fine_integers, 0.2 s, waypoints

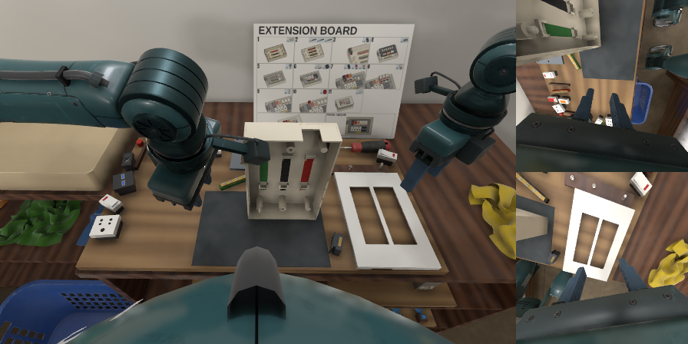R 397 -295 161, 0 -1 -100, 49 -87 1, 60. L 354 92 183, 26 7 -96, -93 30 -23, 30. Base. Head 0 49. Camera 107 0 505, 66 0 -75, 0 -100 0
39737,-29481,16134,30326,7922,-38,6014,35377,9250,18305,-17197,23138,-1454,3000,0,0,0,-37,8510

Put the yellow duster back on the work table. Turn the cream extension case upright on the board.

39741,-29481,16131,30328,7918,-38,6014,34905,7597,18350,-13352,24114,-2366,3000,0,-1,-2,-55,8507
